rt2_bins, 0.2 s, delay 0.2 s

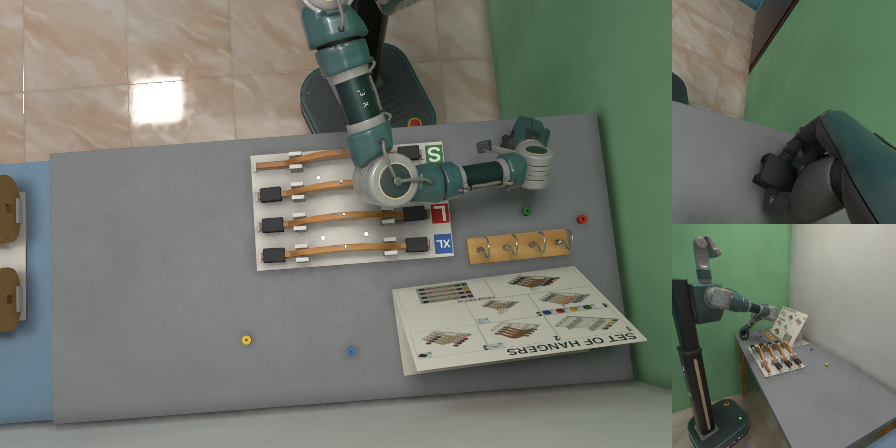R 387 151 797, 0 0 -100, -72 70 0, 15, tips 15 26 124, 16 67 125, 7 43 69, -10 40 62, -21 39 56. Base. Camera 540 -372 2119, -12 5 -99, 44 90 -1

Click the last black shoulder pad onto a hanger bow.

0 128 128 130 128 128 128 255 128 128 128 128 128 128 128 128 127 128 128 127 128 128 127 128 128 128
